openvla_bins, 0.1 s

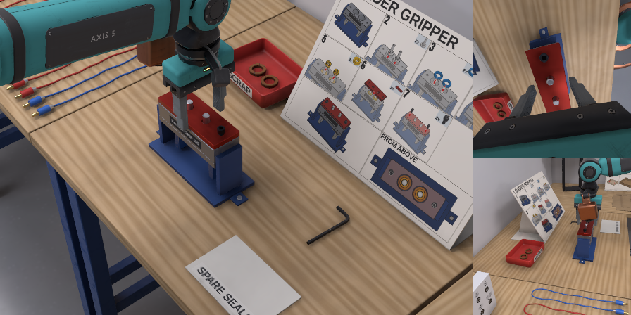R -60 -76 1259, 0 72 70, -77 44 -45, 66. Camera 956, 0 -72 -70

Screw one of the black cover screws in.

134 134 122 128 128 128 153
